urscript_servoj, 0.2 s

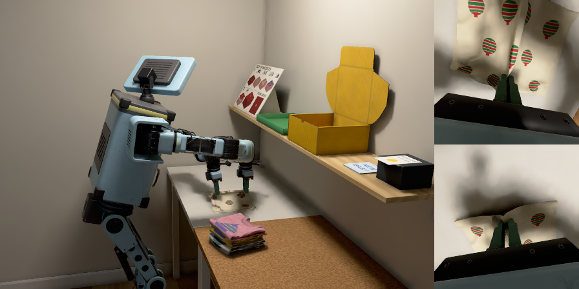R joints 100 11 -103 65 -93 73 62, 564 -62 855, 3 -1 -100, -10 -99 1, 9. L joints 81 7 -86 96 55 -92 80, 411 -47 857, 15 -2 -99, -12 -99 0, 3. Torso joints 469. Base. Camera -299 -1920 1636, 34 91 -25, 94 -35 1
servoj([1.7392, 0.1858, -1.7994, 1.1351, -1.6278, 1.2723, 1.0817]) # right
rq_move(234) # right
servoj([1.4186, 0.1231, -1.5002, 1.6772, 0.9599, -1.5999, 1.4010]) # left
rq_move(247) # left
set_torso([0.469])
set_base([0.000, 0.000, 0.0000])

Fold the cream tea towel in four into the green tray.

servoj([1.7471, 0.1894, -1.7993, 1.1478, -1.6311, 1.2759, 1.0912]) # right
rq_move(245) # right
servoj([1.4224, 0.1218, -1.4944, 1.6837, 0.9666, -1.6098, 1.4042]) # left
rq_move(242) # left
set_base([0.000, 0.000, -0.0001])
